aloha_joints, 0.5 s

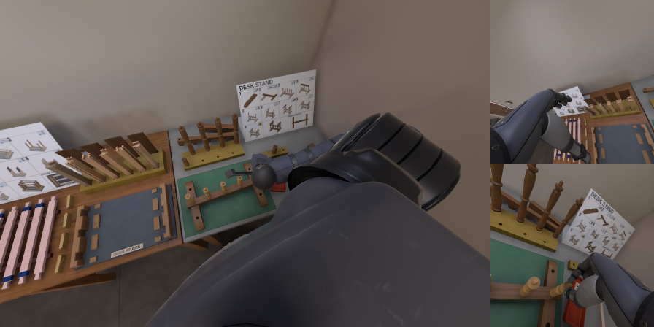R joints 4 56 -61 127 -8 -92 113, 316 -287 136, 3 -3 -100, 73 -69 4, 2, tips 14 35 124, 16 59 125, 7 45 62, -10 42 56, -22 42 51. L joints 100 47 -66 101 73 -97 49, 562 218 616, 0 0 -100, -100 0 0, 96, tips 15 12 123, 21 -106 124, 4 -106 125, -13 -107 122, -28 -104 102. Torso joints 911. Base. Head -41 62. Camera 99 -42 800, 36 -31 -88, -65 -76 0
[1.744, 0.820, -1.150, 1.765, 1.272, -1.690, 0.860, 1.00, 0.015, 0.012, 0.123, 0.021, -0.106, 0.124, 0.004, -0.106, 0.125, -0.013, -0.107, 0.122, -0.028, -0.104, 0.102, 0.074, 0.982, -1.073, 2.222, -0.146, -1.611, 1.967, 0.03, 0.014, 0.035, 0.124, 0.016, 0.059, 0.125, 0.007, 0.045, 0.062, -0.010, 0.042, 0.056, -0.022, 0.042, 0.051, 0.911, 0.000, 0.000, 0.000, -0.710, 1.074]

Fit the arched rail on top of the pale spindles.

[1.742, 0.821, -1.151, 1.766, 1.270, -1.687, 0.860, 1.00, 0.015, 0.012, 0.123, 0.021, -0.106, 0.124, 0.004, -0.106, 0.125, -0.013, -0.107, 0.122, -0.028, -0.104, 0.102, 0.150, 1.034, -1.032, 2.259, -0.064, -1.560, 1.842, 0.10, 0.014, 0.030, 0.124, 0.015, 0.064, 0.125, 0.007, 0.044, 0.071, -0.010, 0.042, 0.062, -0.022, 0.040, 0.056, 0.911, 0.000, 0.000, 0.000, -0.708, 1.073]
